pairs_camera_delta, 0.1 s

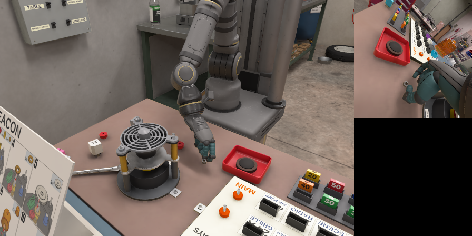R 71 102 692, 2 85 52, 36 48 -80, 13, tips 14 21 90, 14 58 91, 5 36 62. Base. Camera 470, -2 -85 -52

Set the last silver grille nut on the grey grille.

position x=+0 y=+11 z=+7 grip=+1 thumb thumb_x=+0 thumb_y=+0 thumb_z=+0 index index_x=+0 index_y=+0 index_z=+0 middle middle_x=+0 middle_y=+0 middle_z=+0 | base forward=+0 left=+0 turn_left=+0.0
